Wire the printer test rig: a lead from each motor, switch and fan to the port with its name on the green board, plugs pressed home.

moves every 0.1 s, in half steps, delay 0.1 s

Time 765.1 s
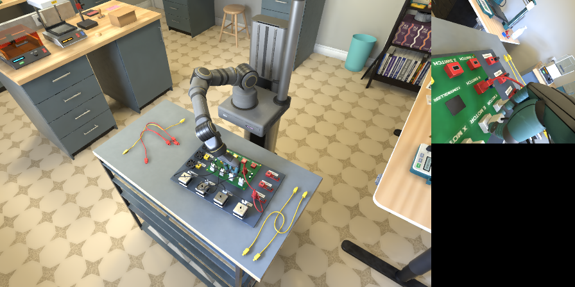C547 R506716404495599486589498455005t515527604i513551605m505538553e477664497

hold
hold
Rt502527487
hold
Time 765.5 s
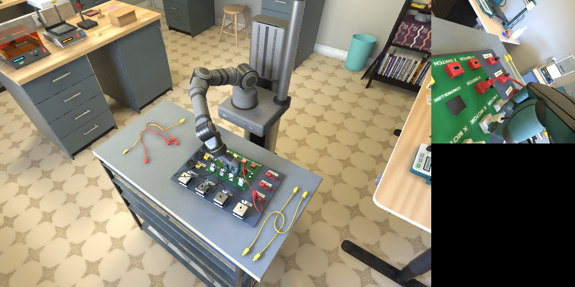C547 R506716404495599486589498455005t515527604i513551605m505538553e477665497

hold
R499514498503504500500t502529486i506472485
R499514498503506500500
R499516498502508499500
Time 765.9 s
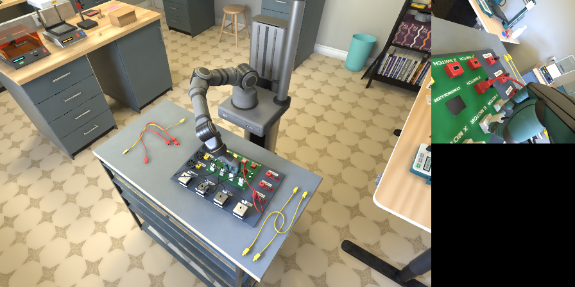C547 R506716404495599487588498453005t514527603i513551605m505538553e477664497

R497514500500508500500
R498512501500508500500
R499512498500508500500
R499512498500506500500
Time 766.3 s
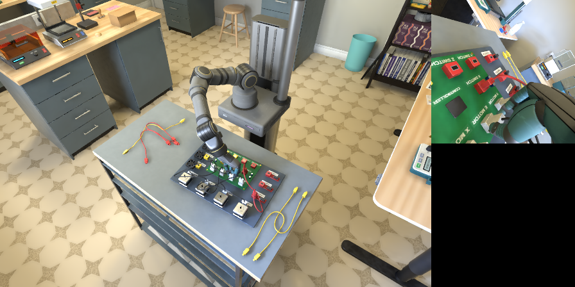C547 R506717404495599487586498449005t513527603i513551605m505538553e477664498

hold
hold
hold
R499500498
hold
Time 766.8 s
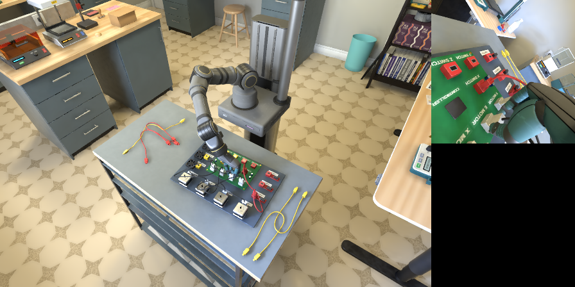C547 R506717404494599487585498448005t513527603i513551605m505538553e477663499

hold
hold
R500500500
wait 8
Rt502519493i503482492
Rt500503499i500497499
Rt500499500i500501500
Rt500499500i500501500
Rt500499500i500502500
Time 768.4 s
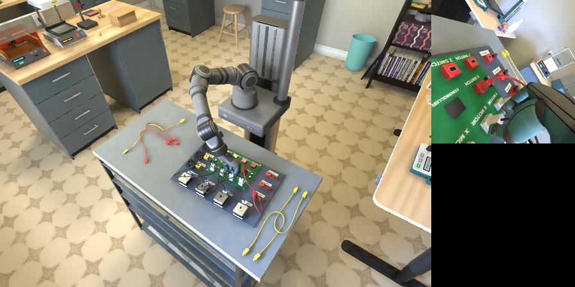C547 R506717404494599487585498448008t513524604i513552605m505538553e477663499

Rt500498500i500502500
R498498501t500493500i500508500m500499502
Rt500491500i500508500m500498504
Rt500494500m500498506
Rt500498500m500499506
